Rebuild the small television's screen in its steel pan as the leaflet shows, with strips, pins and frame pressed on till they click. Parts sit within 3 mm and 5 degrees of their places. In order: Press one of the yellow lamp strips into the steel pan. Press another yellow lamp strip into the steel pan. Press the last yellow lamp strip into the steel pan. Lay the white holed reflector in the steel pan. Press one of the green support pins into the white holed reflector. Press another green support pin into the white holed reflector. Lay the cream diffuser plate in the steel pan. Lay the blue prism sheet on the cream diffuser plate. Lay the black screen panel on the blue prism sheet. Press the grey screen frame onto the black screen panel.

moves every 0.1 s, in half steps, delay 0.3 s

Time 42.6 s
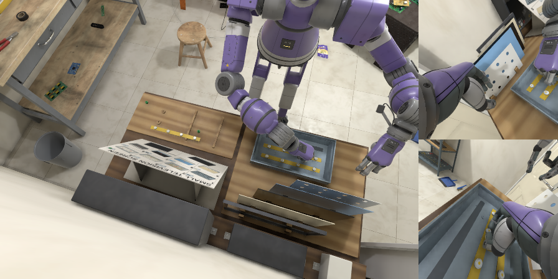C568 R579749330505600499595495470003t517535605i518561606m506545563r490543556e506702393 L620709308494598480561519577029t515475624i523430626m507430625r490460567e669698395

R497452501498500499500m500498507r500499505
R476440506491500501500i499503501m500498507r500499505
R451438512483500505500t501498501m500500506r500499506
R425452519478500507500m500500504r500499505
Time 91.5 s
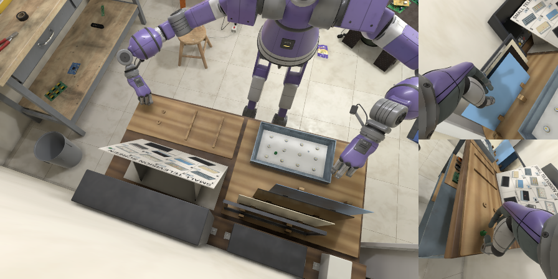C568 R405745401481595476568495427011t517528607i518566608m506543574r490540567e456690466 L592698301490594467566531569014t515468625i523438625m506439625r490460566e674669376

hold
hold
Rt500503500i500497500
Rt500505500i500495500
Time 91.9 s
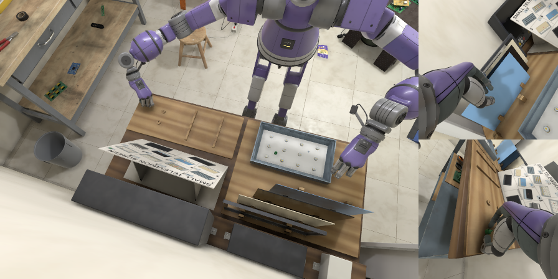C568 R405748401480595476568495427011t517528607i518566608m506543574r490540567e456691465 L592698301490594467566531569014t515468625i523438625m506439625r490460566e674669376

Ri500494500
Ri501494500
Ri501494500
Rt501502500i501494500
Rt500499499i500498499r500500499
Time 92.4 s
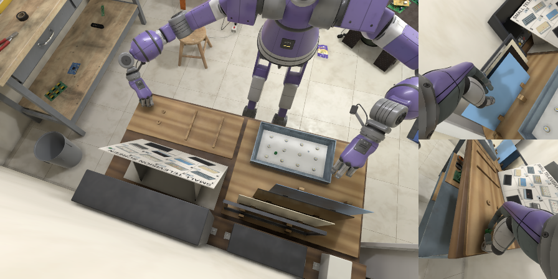C568 R405748401480595476568495427004t517533607i518560608m506543574r490540567e456691465 L592698301490594467566531569014t515468625i523438625m506439625r490460566e674669376

Rt501503497i501497496m500500498r500500497
Rt501507496i501494495m500500497
Rm500500497r500500497
Rt500507497i501493497m500500497r500500497
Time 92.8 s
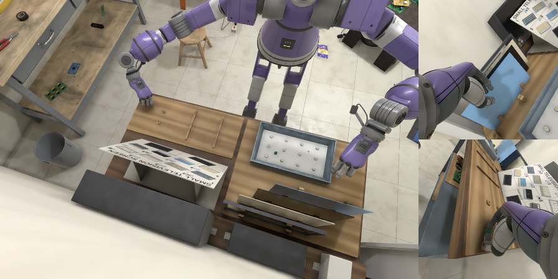C568 R405748401480595476568495427003t517532606i519557608m506543574r490540565e456691465 L592698301490594467566531569014t515468625i523438625m506439625r490460566e674669376

Ri501492497m500500497r500500497
Rm500500497r500500497
Rm500500497r500500497
hold
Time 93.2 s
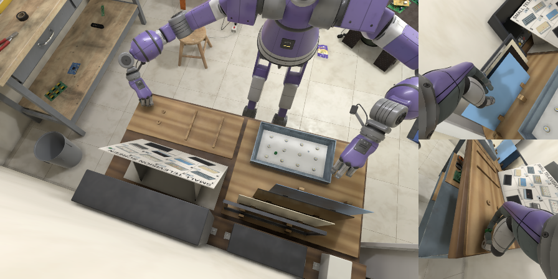C568 R405748401480595476568495427001t518534606i518557608m506544570r490540561e456691465 L592698301490594467566531569014t515468625i523438625m506439625r490460566e674669376

Rm500500497r500501497
hold
Rm500500497
Rm500501498r500501499
hold
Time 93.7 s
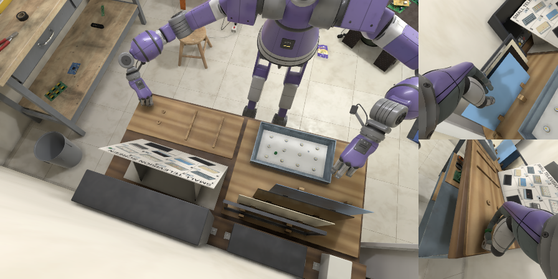C568 R405748401480595476568495427001t518534606i518557608m506544566r490541557e456691465 L592698301490594467566531569014t515468625i523438625m506439625r490460566e674669376

hold
R500494500
R500486500
R500480500
R503480499
R512478496498498499500
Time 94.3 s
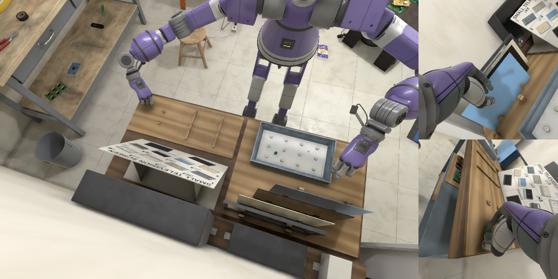C568 R405748401480595476568495427001t518534606i518557608m506545563r490542556e456691465 L592698301490594467566531569014t515468625i523438625m506439625r490460566e674669376

R524474492
R544464484496496500500
R564456477493494502500
R582456473493492502500
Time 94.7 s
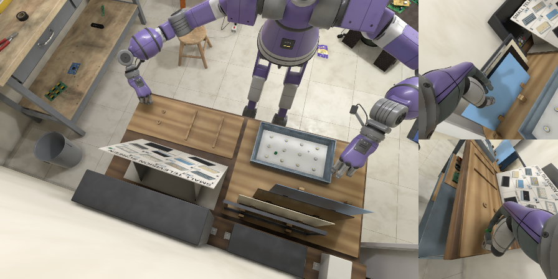C568 R406743400481595475569495427001t518534606i518557608m506545563r490542556e456690468 L592698301490594467566531569014t515468625i523438625m506439625r490460566e674669376

R595462469495492502500e522510540
R602476465496492500500e521512531
R601488463496492499500
R606494462496490499500
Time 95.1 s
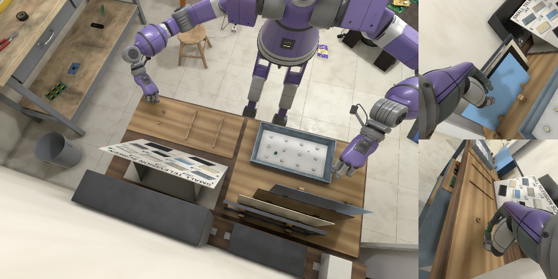C568 R420734395480593471572493431001t518534606i518557608m506545563r490542556e461692477 L592698301490594467566531569014t515468625i523438625m506439625r490460566e674669376

R606498462497490501500
R603500463497492501500
R606502462497492501500
R604500461498490499500
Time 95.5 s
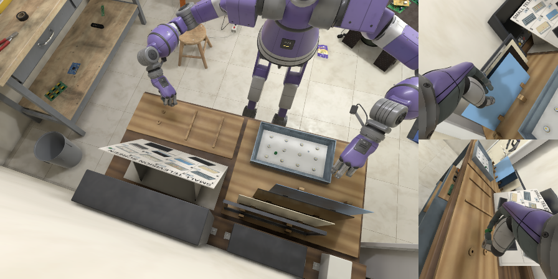C568 R442732387481593468576493435001t518534606i518557608m506545563r490542556e464695480 L592698301490594467566531569014t515468625i523438625m506439625r490460566e674669376

R601500463498490499500
R604500461498490499500
R603500463497492501500
R606500462497492501500e513532460
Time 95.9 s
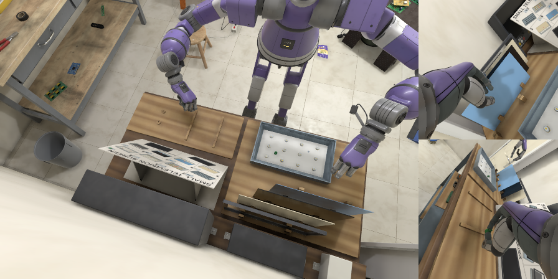C568 R461732380482592466579493439001t518534606i518557608m506545563r490542556e465697479 L592698301490594467566531569014t515468625i523438625m506439625r490460566e674669376

R603500463498492499500e520538452
R601500463498490499500e523540444
R603500463500490500500e527542438
R603500463500492500500e534544431
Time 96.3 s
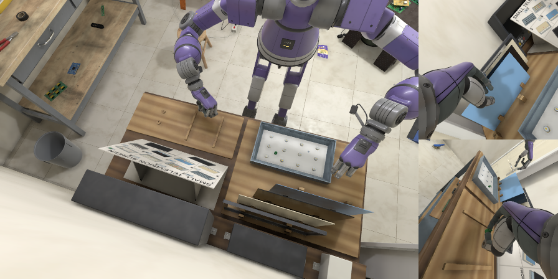C568 R486732371483592464583493445001t518534606i518557608m506545563r490542556e468704470 L592698301491594467566531569014t515468625i523438625m506439625r490460566e674669376

R604498461500492500500e541544428
R606500462501490498500e547540424
R603498463503490499500e552534423
R603500463503492499500e558530423
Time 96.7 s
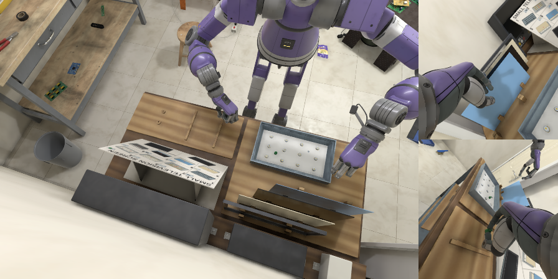C568 R507732363485592463586493450001t518534606i518557608m506545563r490542556e474713455 L592698301491594467566530569014t515468625i523438625m506439625r490460566e674669376

R604500461502492501500e561526427
R603500463502492501500e564520430
R603498463503490499500e565514432
R603500463503490499500
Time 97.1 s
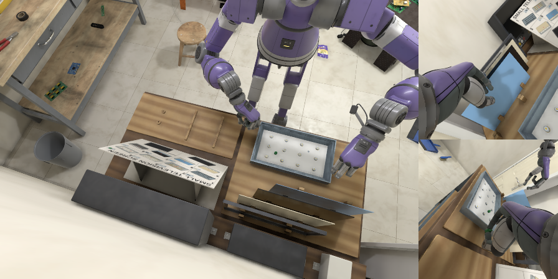C568 R529732355488592463589494455001t518534606i518557608m506545563r490542556e486720439 L592698301491594467566531569014t515468625i523438625m506439625r490460566e674669376

R603500463503492499500e553496432
R603500463501492498500e530480424
R601500463501492498500e516468416
R599504462503492499500e527466420
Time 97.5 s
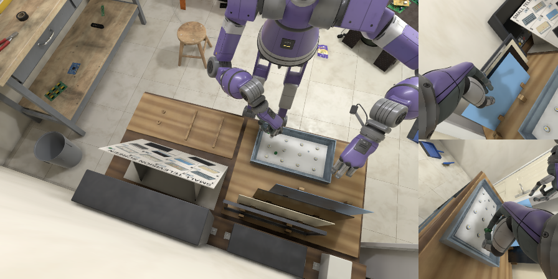C568 R548732348490593464592495461001t518534606i518557608m506545563r490542556e497721428 L592698301491594467566531569014t515468625i523438625m506439625r490460566e674669376

R601508463505492498500
R599514464505492498500
R588522469506492496500t499506497i502492495m500501499r500501500e559478456
R560534477503494497500e527480467
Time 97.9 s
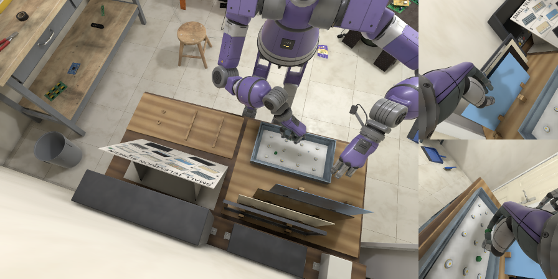C568 R572732339492594466594496466001t518534606i518557608m506545563r490542556e507715408 L592698301491594467566531569014t515468625i523438625m506439625r490460566e674669376

R533546486e502486482
R510544495e489494494
R501534498501500498500e488496498
R497520501
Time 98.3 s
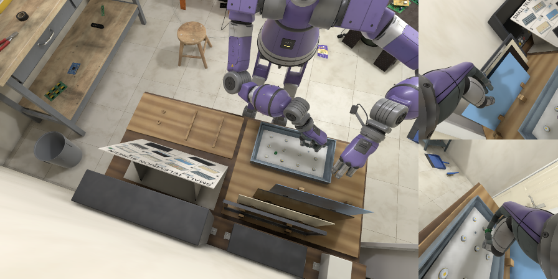C568 R588737333494595469596496471002t517534606i519557608m506545563r490543556e514711401 L593698301490594467566531569014t515468625i523438625m506439625r490460566e674669376

hold
R500500500
hold
hold
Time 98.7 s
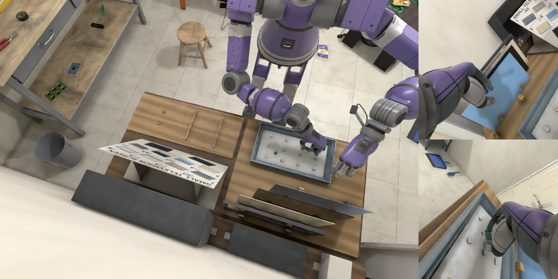C568 R589744333495595469596496471002t517534606i519557608m506545563r490543556e513710400 L592698301490594467566531569014t515468625i523438625m506439625r490460566e674669376

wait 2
R500502500499500497500
R500504500495500496500
R498506499494500493500
R500508500494498493500
R500508500494498493500
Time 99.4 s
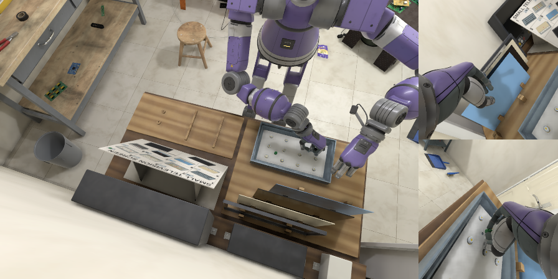C568 R589744333496595468595494471002t517534606i519557608m506545563r490543556e513710401 L592698301490594467566531569014t515468625i523438625m506439625r490460566e674669376

R500508500495500496500
R500510500
R500510500t501505498i501494497
Rt500502499i500498499
